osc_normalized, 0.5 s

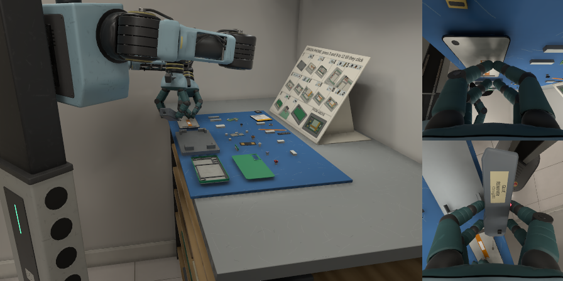R 355 -34 80, -22 -11 -97, -53 85 2, 32, tips 19 -19 130, 19 29 131, -19 32 133, -19 -21 131. L 499 19 42, -40 -50 -76, 77 -63 1, 0, tips 18 8 130, 19 -6 129, -19 -8 131, -19 9 131. Base. Camera -467 -881 401, 72 60 -33, 64 -77 -1

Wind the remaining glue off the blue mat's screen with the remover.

[-0.102, -0.187, -0.001, 0.000, 0.000, 0.000, 0.70, 0.000, 0.000, 0.000, 0.000, 0.000, 0.000, 0.000, 0.000, 0.000, 0.000, 0.000, 0.000, 0.000, 0.000, 0.000, 0.000, 0.000, 0.000, 0.97, 0.000, 0.000, 0.000, 0.000, 0.000, 0.000, 0.000, 0.000, 0.000, 0.000, 0.000, 0.000, 0.000, 0.000, 0.000]
